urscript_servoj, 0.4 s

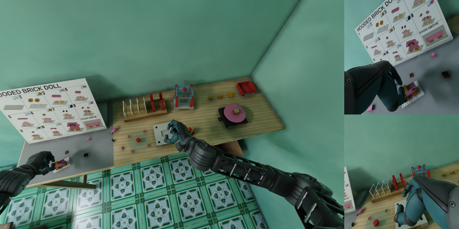R joints 16 40 -51 128 -3 -60 112, 471 -44 921, 31 67 -67, 91 -42 0, 13, tips 18 27 106, 18 67 108, 7 43 74, -10 40 66. L joints -10 72 -13 101 39 -42 48, 482 511 811, 0 0 -100, -96 -28 0, 0, tips 18 -36 105, 19 -57 107, 7 -43 68, -10 -42 60. Torso joints 368. Base. Head -13 60. Camera 225 -15 1515, 49 -11 -87, -23 -97 0
servoj([0.2822, 0.7021, -0.8971, 2.2275, -0.0556, -1.0490, 1.9499]) # right
rq_move(221) # right
set_thumb([0.018, 0.027, 0.106]) # right
set_index([0.018, 0.067, 0.108]) # right
set_middle([0.007, 0.043, 0.074]) # right
set_ring([-0.010, 0.040, 0.066]) # right
servoj([-0.1698, 1.2527, -0.2345, 1.7554, 0.6740, -0.7329, 0.8341]) # left
rq_move(255) # left
set_thumb([0.018, -0.036, 0.105]) # left
set_index([0.019, -0.057, 0.107]) # left
set_middle([0.007, -0.043, 0.068]) # left
set_ring([-0.010, -0.042, 0.060]) # left
set_torso([0.368])
set_base([0.000, 0.000, 0.0000])
set_head([-0.2271, 1.0483])

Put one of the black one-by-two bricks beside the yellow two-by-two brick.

servoj([0.2810, 0.7027, -0.8974, 2.2271, -0.0566, -1.0481, 1.9505]) # right
servoj([-0.0564, 1.3166, -0.3419, 1.6204, 1.0610, -0.5774, 0.3499]) # left
rq_move(220) # left
set_thumb([0.017, -0.025, 0.106]) # left
set_index([0.017, -0.068, 0.108]) # left
set_middle([0.007, -0.044, 0.073]) # left
set_ring([-0.010, -0.040, 0.066]) # left
